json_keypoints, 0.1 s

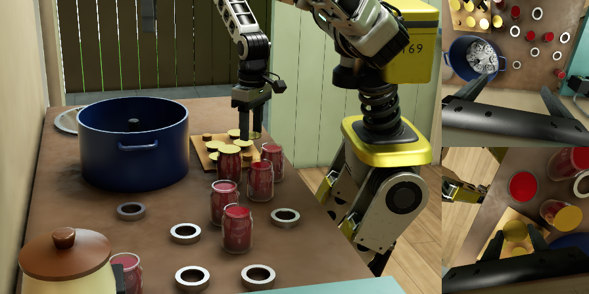R 266 -18 90, 0 0 -100, 59 81 0, 50. L 485 199 405, 0 0 -100, 0 100 0, 110. Base. Camera 413 1402 637, -5 -92 -38, -100 5 0
{"right": {"points": [265.8, -18.0, 210.2, 245.7, -46.8, 90.2, 287.0, 10.3, 90.3]}, "left": {"points": [484.7, 199.1, 525.2, 484.6, 264.1, 405.2, 484.8, 134.1, 405.2]}, "base": [0.0, 0.0, 0.000]}

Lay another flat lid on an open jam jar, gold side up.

{"right": {"points": [248.8, 16.2, 237.2, 229.8, -10.8, 117.3, 268.3, 42.3, 117.2]}, "left": {"points": [484.6, 199.2, 525.3, 484.6, 264.2, 405.3, 484.8, 134.2, 405.3]}, "base": [-0.1, 0.0, 0.000]}
